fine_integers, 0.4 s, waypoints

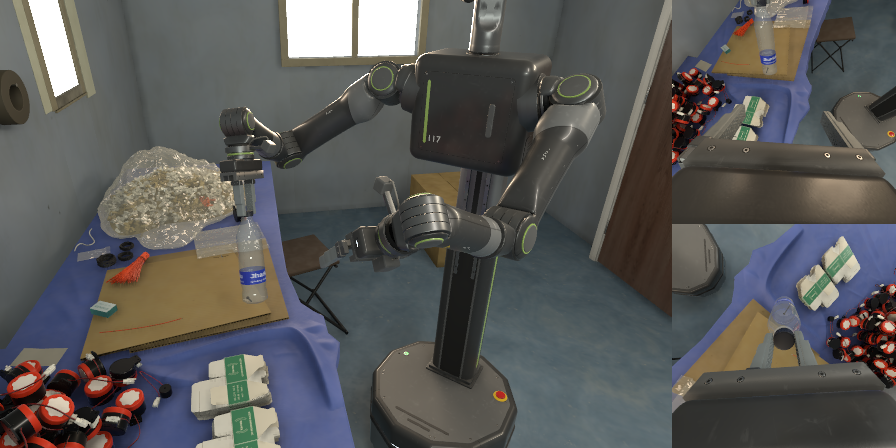R 525 -371 318, 24 27 -93, 94 16 29, 29. L 604 -13 346, -20 -71 -67, -87 45 -22, 110. Camera 1209 372 786, -73 -51 -46, -57 82 0
52521,-37145,31807,19440,23803,5663,2950,60356,-1341,34572,11743,-21471,7796,11000

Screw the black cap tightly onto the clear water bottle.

52628,-30030,33219,9132,26766,7708,0,60166,-1955,33850,11868,-21561,7843,10700
